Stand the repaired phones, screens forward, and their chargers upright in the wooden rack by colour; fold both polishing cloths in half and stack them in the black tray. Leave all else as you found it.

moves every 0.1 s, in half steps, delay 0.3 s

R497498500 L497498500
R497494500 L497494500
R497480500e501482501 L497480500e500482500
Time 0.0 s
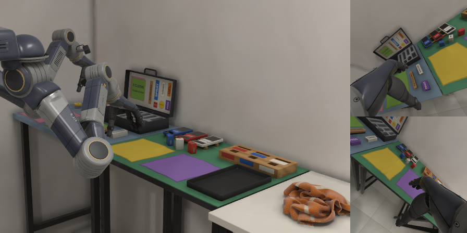C516 R457625639500600500564500577096t515488623i521606624m504606625r487607622l472604602e446622557 L415606725500600500436500423096t515512623i521394624m504394625r487393622l472396602e381607653

R497464500e500464500 L497464500e500464500
R496452499e501454501 L496452499e501454501
R496448499e507452504 L496448499e502452504
R497450500e507454504 L497452500e502456504
R500458500e503460503 L497458500e501460501
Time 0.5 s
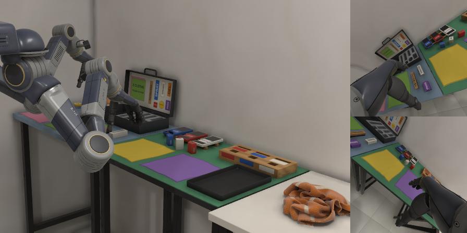C516 R457620639500600500564500577096t515488623i521606624m504606625r487607622l472604602e447618557 L415600725500600500436500423096t515512623i521394624m504394625r487393622l472396602e381603653

R499464499e497464500 L497464500e500464500
R496474499e489470495 L496476499e496472496
hold
hold
hold
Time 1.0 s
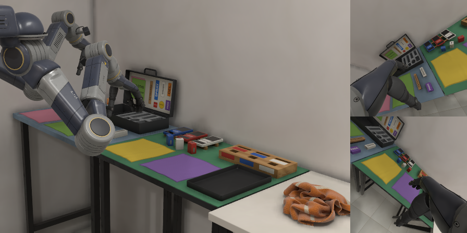C516 R458608639500600500564500577096t515488623i521606624m504606625r487607622l472604602e448606558 L415589725500600500436500423096t515512623i521394624m504394625r487393622l472396602e381591654

R499498501
hold
L497496500
L497492503501500499500
L496486507503498494500
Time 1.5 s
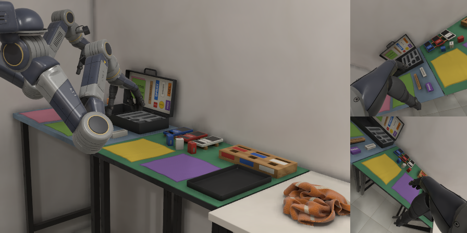C516 R457608639500600500564500577096t515488623i521606624m504606625r487607622l472604602e446604557 L415589725500600500436500423096t515512623i521394624m504394625r487393622l472396602e381589653

L496476513505496491500e498502517
L495464517507494490500e495504528
L492454523508494486500e492502534
L492444526511494483500e491500538
L489438526514494480500e490500543
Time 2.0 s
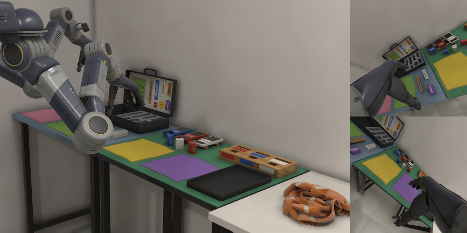C516 R457608639500600500564500577096t515488623i521606624m504606625r487607622l472604602e446604557 L415583728505600504438506421096t515512623i521394624m504394625r487393622l472396602e380589657

L487430526515494478500e487500548
L486422523518494478500e482500557
L486418520519496477500e476500563
L485420513519498477500e472500564
L485422505519500480500e466498567
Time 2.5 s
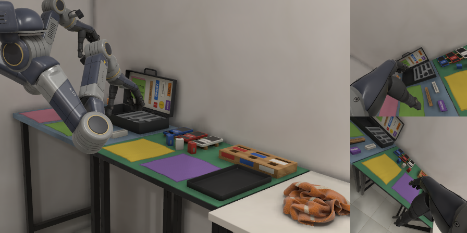C516 R457608639500600500564500577096t515488623i521606624m504606625r487607622l472604602e446604557 L414567735521596516445525420096t515512623i521394624m504394625r487393622l472396602e378589666

L486426498519502483500e458498570
L487436490521506484500e449498571
L491450480520508488500e444500568
L494466472515510493500e437500567
L496482466511512497500e434494564
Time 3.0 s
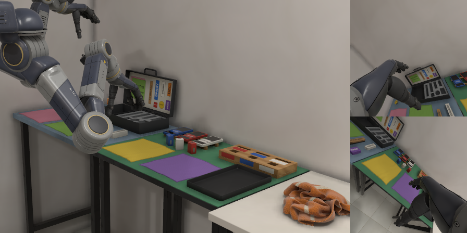C516 R457608639500600500564500577096t515488623i521606624m504606625r487607622l472604602e446604557 L411544737539585536452552429096t515512623i521394624m504394625r487393622l472396602e366589688

L502498460508512500500e432492557
L509512453504510501500e435488551
L514524447500508503500e437484545
L516536449497506503500e444480538
L513548452493504504500e446478534
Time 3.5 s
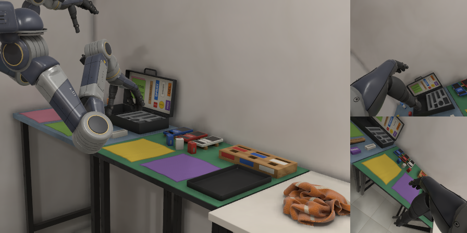C516 R457608639500600500564500577096t515488623i521606624m504606625r487607622l472604602e446604557 L412540727545580541447560440096t515512623i521394624m504394625r487393622l472396602e348587705

L509564456489504509500e446476531
L500576462488502510500e444474527
L489588468485498513500e440478526
L481594474482494513500e444476521
L473598479481492515500e445476517
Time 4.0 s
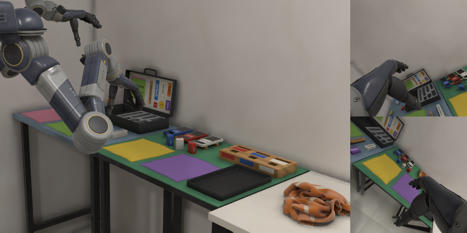C516 R457608639500600500564500577096t515488623i521606624m504606625r487607622l472604602e446604557 L416554715541584535442554439096t515512623i521394624m504394625r487393622l472396602e336582713

L463598484481490517500e449476513
L456596486479488519500e455476510
L450594489479486519500e456478508
L445586491481486517500e458480504
L442578492483484517500e459480505
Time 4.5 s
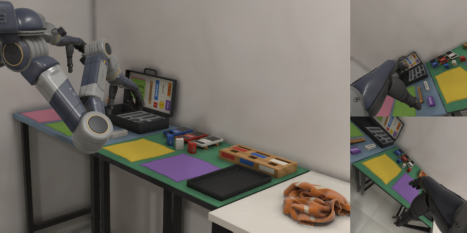C516 R457608639500600500564500577096t515488623i521606624m504606625r487607622l472604602e446604557 L407585708525595520441531425096t515512623i521394624m504394625r487393622l472396602e318574719

L443570493485484516500e468482502
L447562491486484514500e473484502
L452552493488486513500e475488501
L456540494490488510500e479488499
L464532494492490509500e483490500
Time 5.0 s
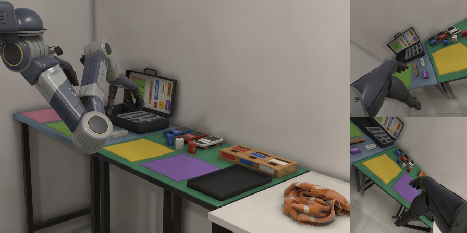C516 R457608639500600500564500577096t515488623i521606624m504606625r487607622l472604602e446604557 L393605706509599508449511415096t515512623i521394624m504394625r487393622l472396602e309570720

L473524494494492506500e493492499
L482514496496494504500e494496500
hold
L497500500
hold
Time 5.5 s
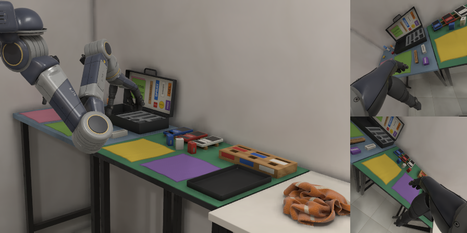C516 R457608639500600500564500577096t515488623i521606624m504606625r487607622l472604602e446604557 L383615704501600500458501409096t515512623i521394624m504394625r487393622l472396602e303567719

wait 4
L498498496
hold
hold
hold
B502499500
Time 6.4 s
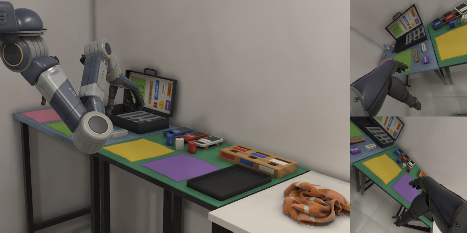C516 R457608639500600500564500577096t515488623i521606624m504606625r487607622l472604602e446604557 L382615704500600500459500409096t515512623i521394624m504394625r487393622l472396602e303567719

B507495498
B515489496
B523484495
B530479494
L506500500 B537474492
B542470490
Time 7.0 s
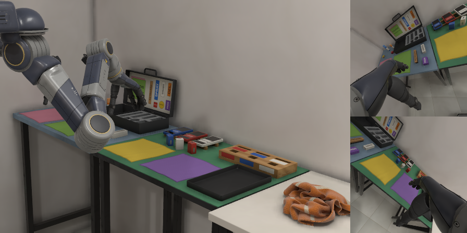C516 R460607639500600500565500576096t515488623i521606624m504606625r487607622l472604602e450604558 L385615705501600500458500409096t515512623i521394624m504394625r487393622l472396602e307567721

B546467489
B550464489
B553462489
B554461488
B555461487
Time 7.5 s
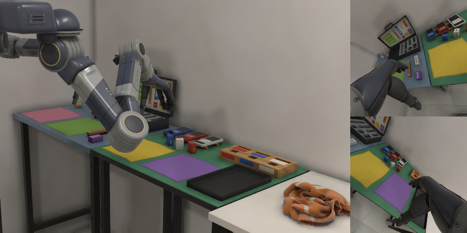C516 R487608642500600500567500574096t515488623i521606624m504606625r487607622l472604602e474604561 L415615710500600500455500411096t515512623i521394624m504394625r487393622l472396602e336567728

B554462488
B552464489
B548466489
B544468489
B539472491
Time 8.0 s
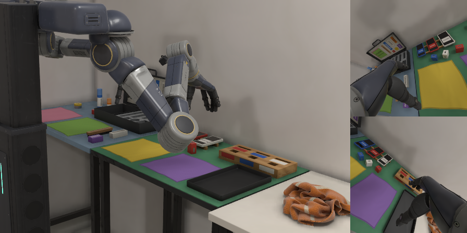C516 R529608644500600500571500571096t515488623i521606624m504606625r487607622l472604602e514604564 L460615716500600500451500413096t515512623i521394624m504394625r487393622l472396602e386567739

B534476493
B527481494
B519486495
B512492497
hold
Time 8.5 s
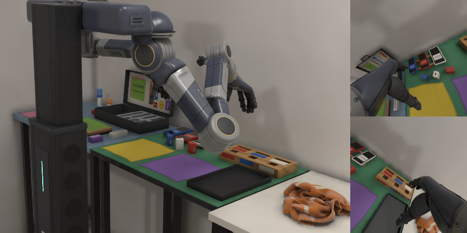C516 R555608644499600500573500568096t515488623i521606624m504606625r487607622l472604602e534604564 L489615718500600500448500415096t515512623i521394624m504394625r487393622l472396602e411567743

hold
hold
hold
hold
hold
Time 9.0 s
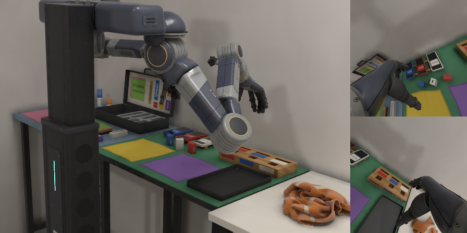C516 R562608644500600500574500568096t515488623i521606624m504606625r487607622l472604602e541604564 L496615718500600500447500415096t515512623i521394624m504394625r487393622l472396602e419567744

hold
hold
hold
hold
Li501500500r500511501l500502501
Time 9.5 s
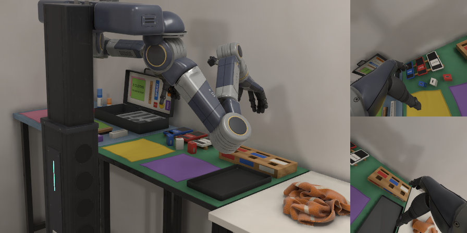C516 R562608644500600500574500568096t515488623i521606624m504606625r487607622l472604602e541604564 L496615718500600500447500415096t515512623i521394624m504394625r487393622l472396602e420567744

Li502500500m501500500r500542494l502524507
Li502500500m502500500r502563467l506554496
Lr503549448l507560467
Ll504536455
Ll501509467
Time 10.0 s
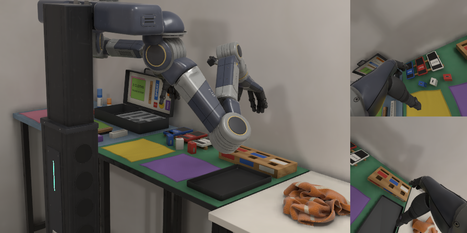C516 R562608644500600500574500568096t515488623i521606624m504606625r487607622l472604602e541604564 L496615718500600500447500415096t515512623i522395624m504394625r487412622l472404606e420567744

Lr500500496l500499488
Lt500499500i500502501m500501500r500499495l501499494
R504500490500498500500 L501502499500496500500t500491501i500512501m500509500
R514500477500492500500 L506506500501492499500t500489501i500514501m500512500
R529502455500486500500 L513512501501486496500t500493501m500512500
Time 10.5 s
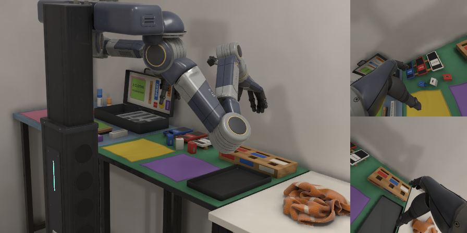C516 R562608644500600500574500568096t515488623i521606624m504606625r487607622l472604602e541604564 L496615718500600500447500415096t515512623i523394624m506394625r490461570l478462563e420567744

R542506432500478500500 L521516504500476494500t500495500m500505500
R552508419500472500500 L527522504500470494500t500495501i500501500
R557508414501470499500e458494452 L530524503501468493500t500484501i500507501m500506500r500499498l500499498
R557512411501470499500 L530524503501468493500t500495500i500502500m500503500r500499500l500499500
R557518411500470500500 L528524505501468493500t500489500i500505500m500506500r500500498l500500499e551520485
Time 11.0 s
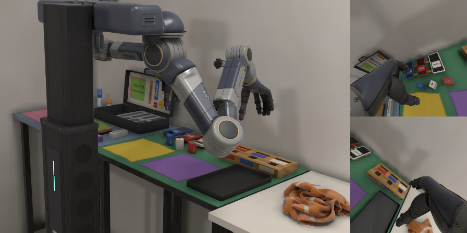C516 R570609633500600500564501577096t515488623i521606624m504606625r487607622l472604602e531606554 L500618719503600500460501408077t515500624i523409625m506407625r490460566l479461560e428572743

R553522415500470500500 L528524505501466493500t500507499i501496499m500497500r500500501l500501501
R552522419499472499500 L528526505501466493500
R542518435499478499500 L528526505501468493500l500500501
R529512455499484499500 L528526505500468494500i500498500
R513506474499490499500 L528526505501468493500
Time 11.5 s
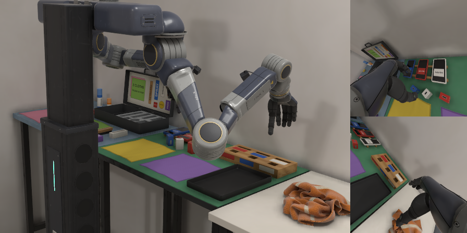C516 R584613611499600501542500591096t515488623i521606624m504606625r487607622l472604602e525603547 L508625721508600502488503401062t515490625i523413626m506412625r490460565l479461559e438577740

L528530505501468493500e540518475
L527532506501468493500e538516475
L528532505501468493500e539518471
L528532505501466493500e539518468
L528532505501466493500e539516468
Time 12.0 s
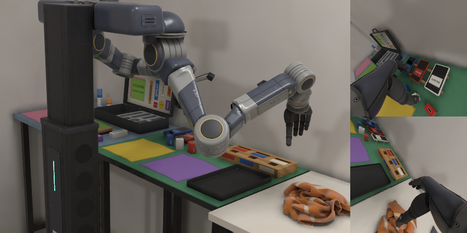C516 R592616600500600500529500596096t515488623i521606624m504606625r487607622l472604602e526601545 L517633722513599506520504402074t515498624i524408625m506408625r490460566l479461560e450584733

L528534505501468493500e537514467
L528532505501468493500e539512465
L528532505501470493500e536508465
L526534505501474493500
L521530507500480494500
